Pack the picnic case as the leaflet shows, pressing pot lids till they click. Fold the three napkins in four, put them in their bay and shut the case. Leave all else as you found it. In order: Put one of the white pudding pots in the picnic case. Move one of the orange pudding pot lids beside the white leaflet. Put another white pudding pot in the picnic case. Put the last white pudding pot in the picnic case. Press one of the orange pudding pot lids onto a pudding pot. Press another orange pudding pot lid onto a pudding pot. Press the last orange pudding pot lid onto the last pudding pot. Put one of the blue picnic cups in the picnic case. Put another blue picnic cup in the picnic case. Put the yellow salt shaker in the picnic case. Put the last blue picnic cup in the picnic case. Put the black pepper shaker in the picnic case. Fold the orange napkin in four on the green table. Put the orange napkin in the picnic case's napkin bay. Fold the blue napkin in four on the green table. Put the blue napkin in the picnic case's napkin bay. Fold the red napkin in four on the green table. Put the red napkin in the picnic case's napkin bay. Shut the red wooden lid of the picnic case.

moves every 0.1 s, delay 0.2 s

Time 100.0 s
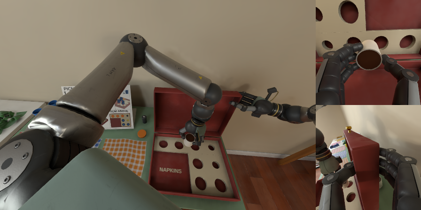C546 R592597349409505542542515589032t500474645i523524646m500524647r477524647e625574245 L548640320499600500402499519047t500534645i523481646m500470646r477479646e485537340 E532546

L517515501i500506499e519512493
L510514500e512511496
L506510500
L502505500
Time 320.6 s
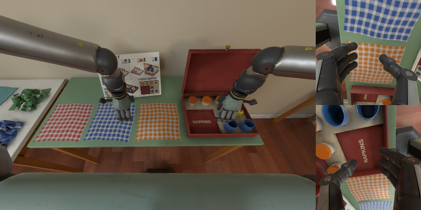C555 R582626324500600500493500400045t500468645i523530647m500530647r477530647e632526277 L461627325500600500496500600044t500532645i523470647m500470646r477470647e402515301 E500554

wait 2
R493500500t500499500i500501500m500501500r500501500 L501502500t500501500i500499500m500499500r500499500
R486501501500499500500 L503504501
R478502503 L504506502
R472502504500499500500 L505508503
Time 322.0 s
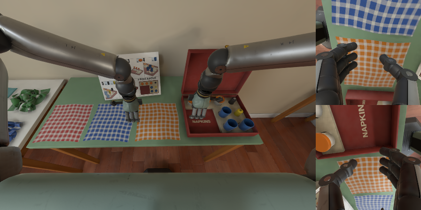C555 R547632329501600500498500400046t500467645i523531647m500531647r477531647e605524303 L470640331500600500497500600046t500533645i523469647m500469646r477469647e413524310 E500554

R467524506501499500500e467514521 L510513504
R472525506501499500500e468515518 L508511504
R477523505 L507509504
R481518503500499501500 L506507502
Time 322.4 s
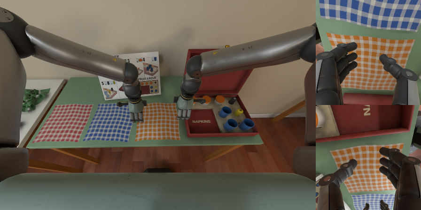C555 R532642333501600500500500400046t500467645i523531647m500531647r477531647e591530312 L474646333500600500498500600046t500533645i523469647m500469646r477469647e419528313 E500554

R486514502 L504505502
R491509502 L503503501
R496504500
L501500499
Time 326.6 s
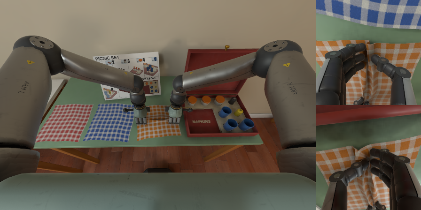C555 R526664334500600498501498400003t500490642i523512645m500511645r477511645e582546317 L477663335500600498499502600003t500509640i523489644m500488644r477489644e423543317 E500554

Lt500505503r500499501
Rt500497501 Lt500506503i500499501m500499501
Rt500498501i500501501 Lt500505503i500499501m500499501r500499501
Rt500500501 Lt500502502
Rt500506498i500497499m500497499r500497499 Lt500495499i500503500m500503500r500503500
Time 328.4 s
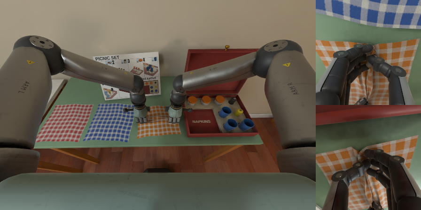C555 R526663334500600498501498400000t500496641i523501642m500512646r477501643e582545317 L477663335500600498499502600000t500506642i523500643m500490646r477499643e423543317 E500554

R501487501i500499500m500486495r500497499e500491499 L500487501t500487493i500502499m500513495r500503499
R500487500m500485495e500489499 L500487500m500514495
R500487501i500499500 L499487500r500504499
R500488501i500499500 L500488501
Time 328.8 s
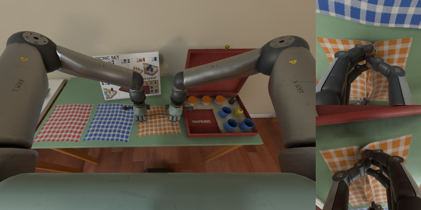C555 R526658335500600498501498400000t500497641i523500642m500513647r477501643e583541317 L477658336500600498499502600000t500505642i523502642m500489647r477499643e422539316 E500554

R500490500t500511494i500498500m500484494r500497499 L500490501
R500494500t500511494
Rm500483493
Ri500499500r500497500 L500499499
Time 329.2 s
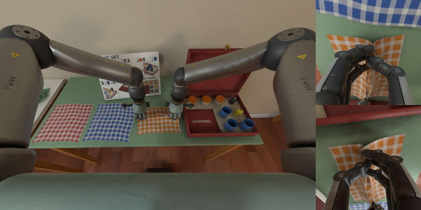C555 R526653335500600498501498400000t500500640i523498642m500513648r477499642e583538316 L477653337500600498499502600000t500506642i523502642m500489647r477500643e421537315 E500554

Rm500482493
Ri500499500
R500499498t500508496r500498499 Lt500487493i500501500
Ri500499500m500485494 Lt500487493
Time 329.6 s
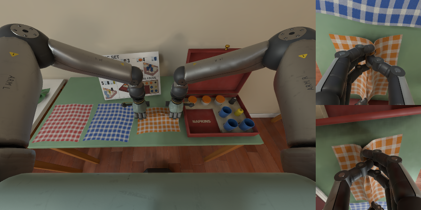C555 R526653336500600498501498400000t500502639i523498642m500510647r477497643e583538316 L477653337500600498499502600000t500505642i523502642m500489647r477501643e421537315 E500554

Ri500499500
Ri500499500m500483493r500499500 Lm500515495
Rt500508496i500499500 Lt500487493
Ri500499500r500499500
Rt500507497m500483493 Lt500487493i500501500m500516494r500501499
Rt500501500i500502502m500487495r500503502
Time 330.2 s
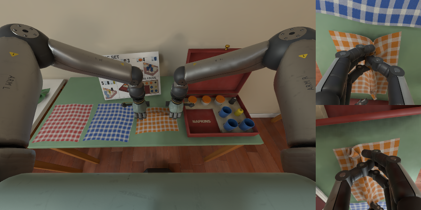C555 R526653335500600498501498400000t500504639i523496642m500512649r477495642e583538316 L477653337500600498499502600000t500504642i523503642m500488648r477502642e421537315 E500554

R500499500t500497500i500506502m500490496r500506502 Lr500502500
R499500502t500483503i500517504m500502498r500517504 Lt500487493
R499500504t500470505i500526504m500513499r500526504
R499500504t500471504i500528502m500520499r500528502
R499500504t500475503m500518500r500521501 Lt500486492i500501500m500517493r500501499
R499500504
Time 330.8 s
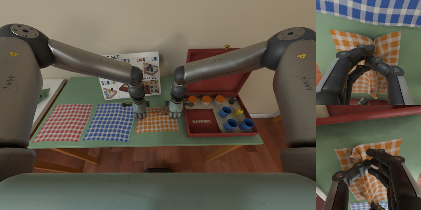C555 R526653337500600498501498400012t500487643i523514647m500517647r477513646e582538317 L477653337500600498499502600000t500504642i523504642m500488648r477503643e421537315 E500554

R499499504i500505500
R499499505
R499500505t500499500m500500499
R499500504
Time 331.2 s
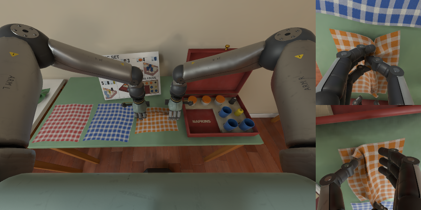C555 R525654339500600498501498400045t500468645i523529646m500531647r477529647e581539317 L477653337500600498499502600000t500504642i523505642m500488648r477504642e421537315 E500554

R499500504m500499499
R499499504
R499499504
R499499504
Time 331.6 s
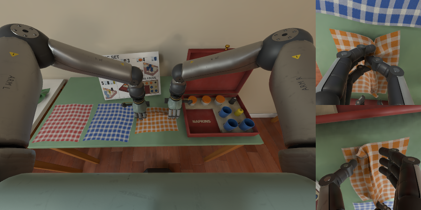C555 R525654342500600498501498400044t500468645i523529647m500530646r477529647e580539317 L477653337500600498499502600000t500504642i523505642m500488648r477504642e421537315 E500554

R500500503
hold
hold
hold
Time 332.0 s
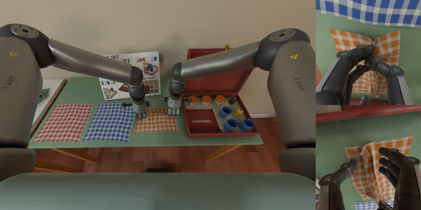C555 R524654344500600498501498400044t500468645i523530647m500530646r477529647e579539317 L477653337500600498499502600000t500504642i523505642m500488648r477504642e421537315 E500554

R500505500
R499511502
R499513503
R499513502
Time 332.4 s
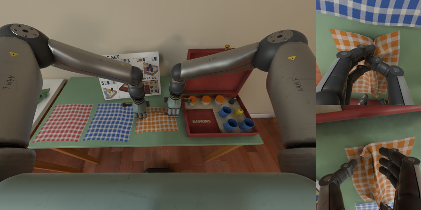C555 R524657344500600498501498400044t500468645i523530647m500530646r477529647e578541318 L477653337500600498499502600000t500504642i523505642m500488648r477504642e421537315 E500554

R500510501
R500507499
R500506499
R500505499
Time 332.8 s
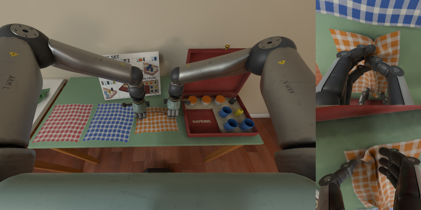C555 R524661345500600497501497400044t500468645i523530647m500530646r477529647e577545318 L477653336500600498499502600000t500504642i523505642m500488648r477504642e421537315 E500554

R500503499
hold
hold
hold
R500500499499500500500
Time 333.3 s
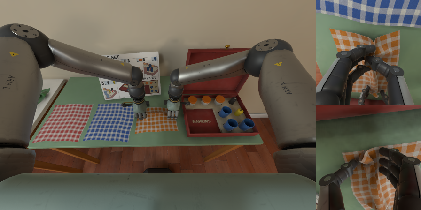C555 R524663345500600498501498400044t500468645i523530646m500530646r477529647e577546319 L477653337500600498499502600000t500504642i523505642m500488648r477504642e421537315 E500554

Rt500501501
R500501499499500500500
hold
hold
hold
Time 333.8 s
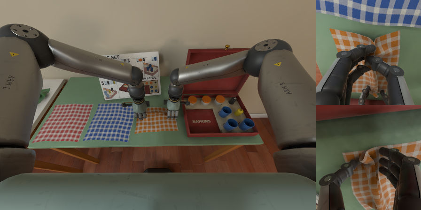C555 R524663346500600497501497400043t500469645i523530647m500530646r477529647e576546319 L477653337500600498499502600000t500504642i523505642m500488648r477504642e421537316 E500554

R500501498t500496500i500503500m500503500r500504500
Rt500491500i500507500m500507500r500507500
Rt500486500i500510500m500510500r500510500
Rt500481500i500512500m500511500r500511500
Rt500478499i500512500m500512500r500512500
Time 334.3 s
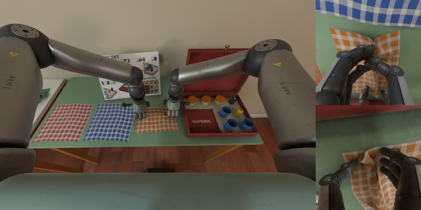C555 R524663345500600497501497400053t500464645i523535647m500535646r477535647e576546319 L477653337500600498499502600000t500504642i523505642m500488648r477504642e421537316 E500554

Rt500477498i500512500m500512500r500512500
Rt500477497i500512500m500512500r500512500
Rt500479496i500512500m500512500r500512500
Rt500481496i500515500m500512500r500512500
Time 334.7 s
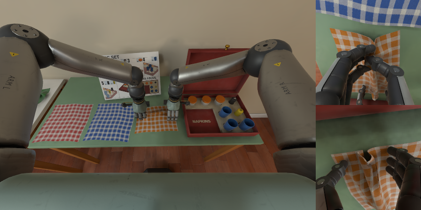C555 R524663345500600497501497400090t500441644i523549647m500549647r477549647e576546319 L477653337500600498499502600000t500504642i523505642m500488648r477504642e421537315 E500554

Rt500494501i500517499m500512500r500512500
Rt500498503i500518498m500512500r500512500
Rt500499503i500511499m500511500r500512499
Rt500499503i500507500m500510500r500509500
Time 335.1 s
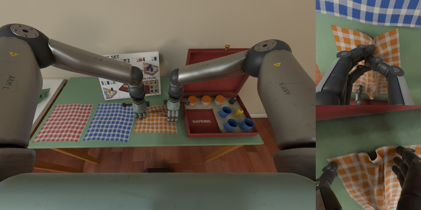C555 R524663345500600496501496400119t500427643i523568646m500564647r477563647e576546319 L477653337500600498499502600000t500504642i523505642m500488648r477504642e421537315 E500554

Rt500497502i500502501r500507500
Rt500498501m500503500
Rt500499500r500501500
hold
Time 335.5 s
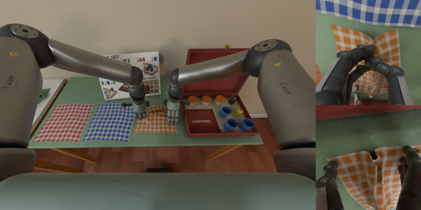C555 R524663345500600497501497400126t500423645i523575646m500574647r477574647e576546319 L477653337500600498499502600000t500504642i523505642m500488648r477504642e421537316 E500554

hold
R501500498t500501500
hold
Rt500502501
R500500498
hold
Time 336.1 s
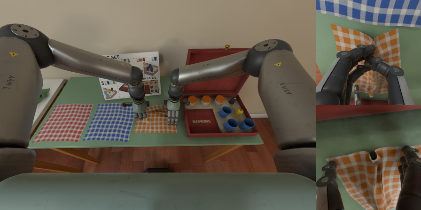C555 R524663345500600497501497400126t500423644i523574647m500574647r477574647e577546319 L477653337500600498499502600000t500504642i523505642m500488648r477504642e421537315 E500554

Rt500503501
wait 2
R500500498500500500500t500503501
Rt500503502
hold
Rt500503502
hold
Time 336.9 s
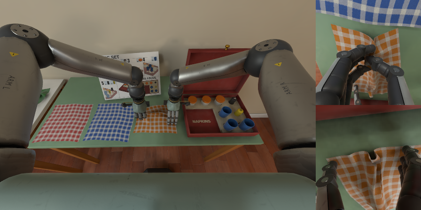C555 R524663345500600497501497400126t500424645i523574647m500574647r477574647e577546319 L477653337500600498499502600000t500504642i523505642m500488648r477504642e421537315 E500554

Rt500503501
R500500498
hold
hold
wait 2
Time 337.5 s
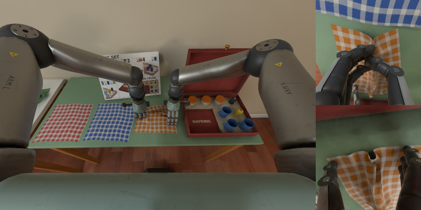C555 R524663344500600497501497400126t500425645i523574647m500574647r477574647e577546318 L477653337500600498499502600000t500504642i523505642m500488648r477504642e421537315 E500554

hold
R501500498500500500500t500502500
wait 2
R500500499
hold
Rt500501501
Rt500500501
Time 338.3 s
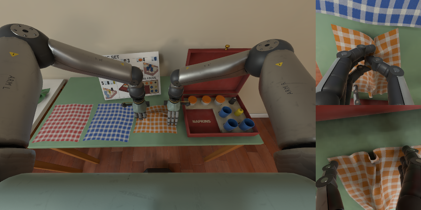C555 R524663344500600498501498400126t500425645i523574647m500574647r477574647e577546318 L477653337500600498499502600000t500504642i523505642m500488648r477504642e421537315 E500554

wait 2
R500500499
hold
R500498499t500501500
R500493498
R501489497
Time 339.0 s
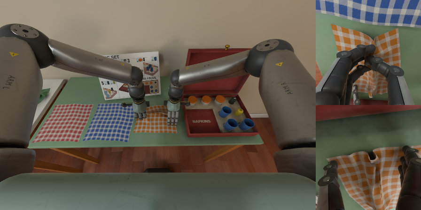C555 R524663344500600498501498400126t500425645i523574647m500574647r477574647e577546318 L477653337500600498499502600000t500504642i523505642m500488648r477504642e421537315 E500554

R501486496t500499499e502489499
R502486495
R502488494
R502489493t500499500
